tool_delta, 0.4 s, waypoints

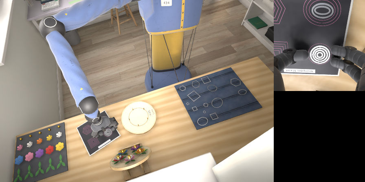R -329 1049 369, 0 100 1, 85 -1 53, 46, tips 0 -34 159, 15 33 160, -15 36 161. Base. Camera 1848, -11 84 53, 99 13 0

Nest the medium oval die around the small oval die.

R498507492500500500501t500499501i500501501m500498499 B500500500
